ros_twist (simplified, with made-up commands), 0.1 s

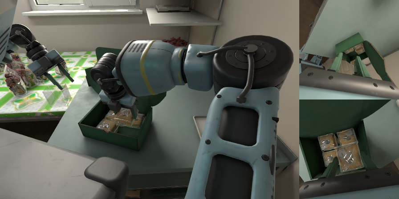R 481 -11 123, 27 -1 -96, 0 -100 0, 65. L 510 260 190, -1 -57 -82, 75 -54 37, 40. Base. Camera 115 -225 503, 76 24 -61, 30 -95 -1

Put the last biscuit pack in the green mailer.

right_twist: {linear: {x: -0.004, y: 0.002, z: -0.067}, angular: {x: 0.00, y: 0.00, z: 0.00}}
right_gripper: {position: 0.063}
left_twist: {linear: {x: 0.000, y: 0.000, z: 0.000}, angular: {x: 0.00, y: 0.00, z: 0.00}}
left_gripper: {position: 0.040}
cmd_vel: {linear: {x: 0.000, y: 0.000}, angular: {z: 0.00}}
